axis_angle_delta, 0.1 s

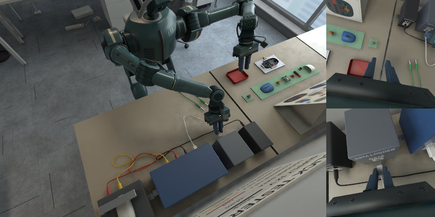R 612 81 47, 54 -1 -84, -2 -100 -1, 15. L 414 330 183, 43 0 -90, 0 -100 0, 27. Base. Camera 767 -296 813, -44 21 -87, 44 90 0

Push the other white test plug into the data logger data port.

right position: 0.7 0.0 0.0; rotation: -0.10 0.97 0.22 0.5; gripper: 0.0
left position: 0.0 0.0 0.0
base: 0.0 0.0 0.0
